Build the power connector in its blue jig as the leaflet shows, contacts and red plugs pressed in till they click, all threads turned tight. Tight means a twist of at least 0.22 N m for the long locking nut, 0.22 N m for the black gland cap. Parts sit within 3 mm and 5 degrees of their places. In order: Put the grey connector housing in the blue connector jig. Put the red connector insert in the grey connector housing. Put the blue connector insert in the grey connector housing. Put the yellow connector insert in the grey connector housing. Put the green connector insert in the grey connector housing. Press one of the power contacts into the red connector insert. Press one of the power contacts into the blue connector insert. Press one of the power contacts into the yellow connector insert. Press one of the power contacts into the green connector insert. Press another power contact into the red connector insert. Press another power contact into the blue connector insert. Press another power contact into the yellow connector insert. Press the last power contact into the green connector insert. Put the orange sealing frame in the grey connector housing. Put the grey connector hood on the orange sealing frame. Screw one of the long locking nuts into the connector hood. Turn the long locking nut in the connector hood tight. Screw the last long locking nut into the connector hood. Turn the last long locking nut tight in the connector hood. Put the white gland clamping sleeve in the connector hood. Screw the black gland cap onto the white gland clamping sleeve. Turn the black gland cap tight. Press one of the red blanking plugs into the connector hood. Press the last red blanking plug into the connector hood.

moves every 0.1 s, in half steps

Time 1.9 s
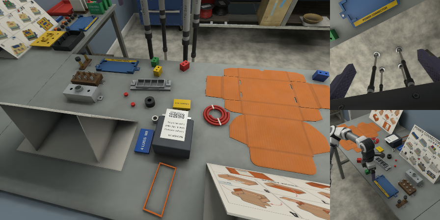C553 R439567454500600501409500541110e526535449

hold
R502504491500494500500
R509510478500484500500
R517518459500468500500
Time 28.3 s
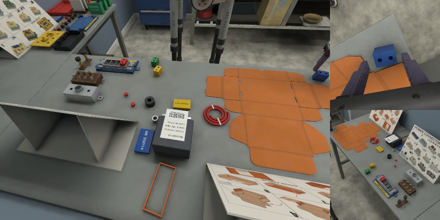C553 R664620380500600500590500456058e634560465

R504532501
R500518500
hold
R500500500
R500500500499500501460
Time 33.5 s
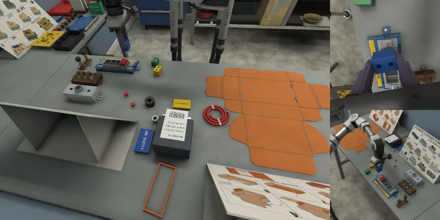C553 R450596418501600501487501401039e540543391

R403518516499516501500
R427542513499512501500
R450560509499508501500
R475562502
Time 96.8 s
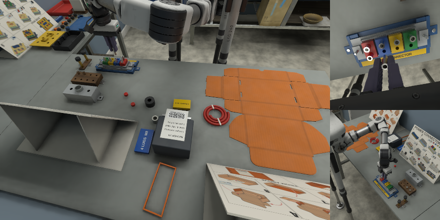C553 R437606422500600500402500521011e503548360

R506528502
R500518500
hold
hold
R500512500
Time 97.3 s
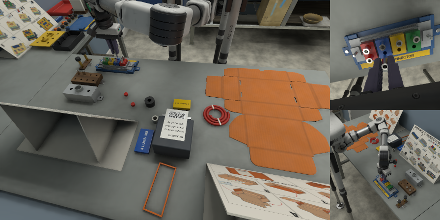C553 R437609422500600500402500521011e503550360

R499522499
R500526500
R500520500
R500512500
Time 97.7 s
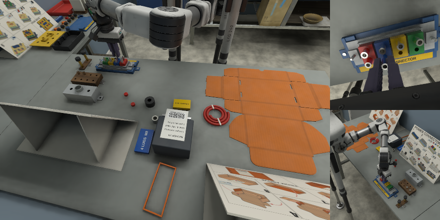C553 R437613422500600500402500521011e503552359

hold
hold
hold
R500514500
R500526500
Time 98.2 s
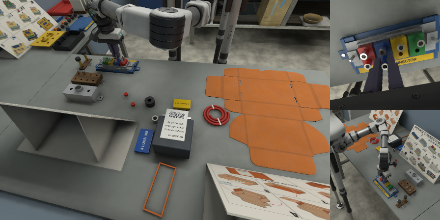C553 R437615422500600500402500521011e503553359

R500532500
R500528500
R500530500
R500526500
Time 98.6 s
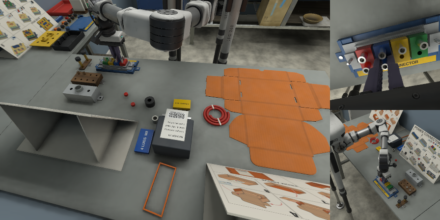C553 R437617422499600500402499521011e502554359

R500516500
R500506500
R500498500
R500492500
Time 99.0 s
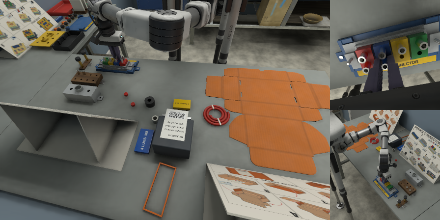C553 R437617422500600500402500521011e502554359

R500490500
hold
hold
hold
R500504500
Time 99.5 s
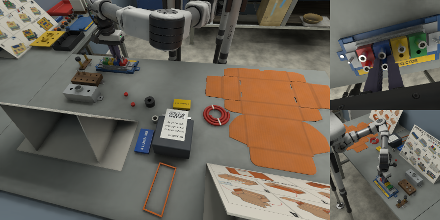C553 R437616422500600500402500521011e503553359

R500508500500500500510
hold
hold
hold
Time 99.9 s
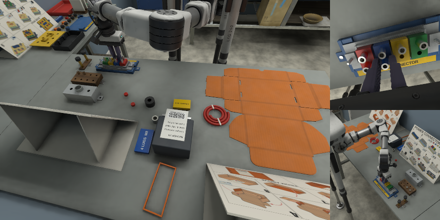C553 R437617422500600500402500521021e502553359

R500496500
R500484500
R499470499
R491468495
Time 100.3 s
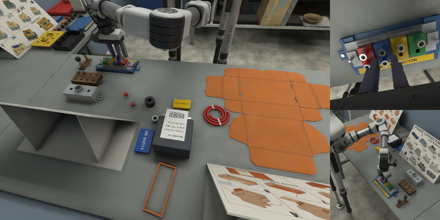C553 R437614422500600500402500521021e503552359

R481474491
R461488484
R440496474
R414500461
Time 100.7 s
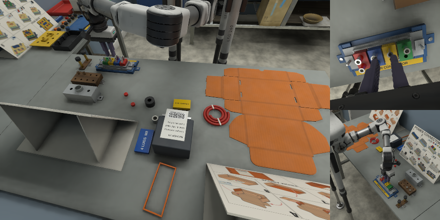C553 R430610418500600500402500521021e500551361

R394500451
R386500450
R392502453
R410506460500498500500
